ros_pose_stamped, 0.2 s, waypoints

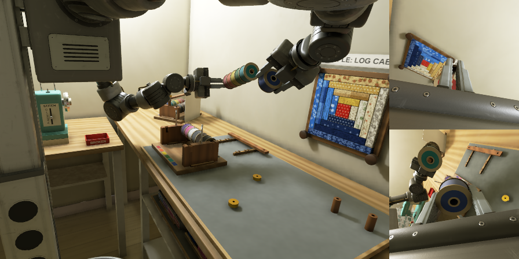R 497 -309 1137, 21 83 -51, 60 -52 -61, 56. L 580 -10 1091, 97 -25 0, 9 33 94, 9. Base. Camera -32 -771 1206, 51 80 -31, 85 -52 4
right_pose: {position: {x: 0.4972, y: -0.3087, z: 1.1373}, orientation: {x: -0.838, y: -0.232, z: -0.243, w: 0.430}}
right_gripper: {position: 0.0563}
left_pose: {position: {x: 0.5801, y: -0.0097, z: 1.0907}, orientation: {x: 0.476, y: 0.524, z: 0.332, w: 0.624}}
left_gripper: {position: 0.0086}
base: {forward: 0.0000, left: 0.0000, turn_left: 0.000}

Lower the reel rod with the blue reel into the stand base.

right_pose: {position: {x: 0.5162, y: -0.2639, z: 1.1655}, orientation: {x: -0.800, y: -0.222, z: -0.275, w: 0.485}}
right_gripper: {position: 0.0457}
left_pose: {position: {x: 0.5799, y: -0.0095, z: 1.0911}, orientation: {x: 0.475, y: 0.524, z: 0.330, w: 0.625}}
left_gripper: {position: 0.0004}
